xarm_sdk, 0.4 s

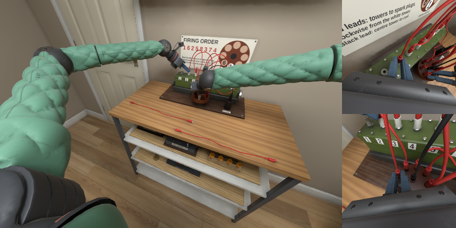R 821 177 934, 65 38 -65, 51 -86 0, 10. L 931 273 1012, 48 -58 -66, -77 -64 1, 10. Base. Camera 142 39 1304, 70 32 -64, 41 -91 0
right.set_servo_cartesian([820.6, 176.5, 934.2, 180.0, -49.1, 30.4])
right.set_gripper_position(81)
left.set_servo_cartesian([930.8, 272.5, 1011.6, 179.4, -49.0, -49.6])
left.set_gripper_position(81)
base.move(0.0, 0.0, 0.0)

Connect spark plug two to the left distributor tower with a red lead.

right.set_servo_cartesian([817.6, 175.9, 934.5, 179.9, -49.2, 30.7])
right.set_gripper_position(199)
left.set_servo_cartesian([929.5, 275.2, 1012.2, 179.9, -49.2, -50.0])
left.set_gripper_position(166)
base.move(0.1, 0.0, 0.0)
